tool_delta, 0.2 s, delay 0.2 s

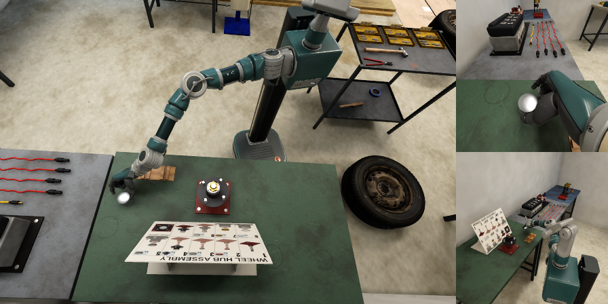R -377 910 254, -16 78 -60, -96 1 28, 43, tips 15 7 124, 15 86 125, 6 43 74, -10 40 66, -22 39 60. Base. Camera 964, 6 89 45, 100 -7 0

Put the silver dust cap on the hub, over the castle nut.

R492501519500500500491t500505500i500492500m500500499r500500500l500500500 B500500500
